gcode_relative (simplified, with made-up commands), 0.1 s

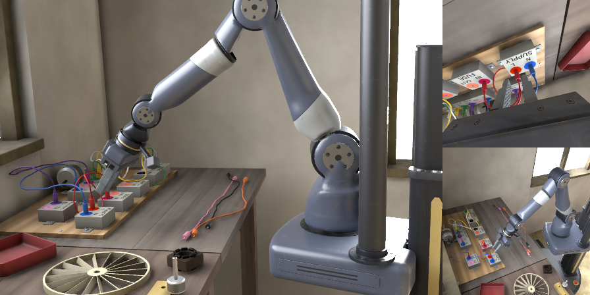R 578 193 100, 54 16 -83, -23 97 3, 24. Base. Camera -314 1203 458, 48 -86 -20, -88 -48 -4

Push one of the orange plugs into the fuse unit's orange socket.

G91 G1 X-5.9 Y-1.6 Z8.3 A1.2 B3.1 C-2.1 S23.6
